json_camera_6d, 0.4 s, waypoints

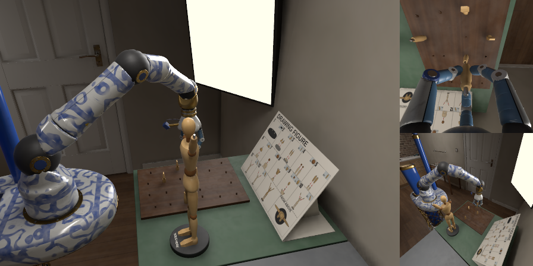R -36 65 1275, 4 91 42, 32 -41 85, 15, tips 0 -16 145, 14 8 145, -12 7 145. Base. Camera 828, -2 -87 -49
{"arm": {"position": [-0.036, 0.065, 1.275], "rotation": [-0.947, -0.101, 0.305, 0.319, -0.413, 0.853], "gripper": 0.015, "thumb": [0.000, -0.016, 0.145], "index": [0.014, 0.008, 0.145], "middle": [-0.012, 0.007, 0.145]}, "base": [0.000, 0.000, 0.000]}

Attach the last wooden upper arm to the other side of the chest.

{"arm": {"position": [-0.040, 0.011, 1.137], "rotation": [-0.930, -0.034, 0.367, 0.361, -0.273, 0.892], "gripper": 0.000, "thumb": [0.000, -0.008, 0.141], "index": [0.002, 0.002, 0.139], "middle": [-0.001, 0.001, 0.138]}, "base": [0.000, 0.000, 0.000]}
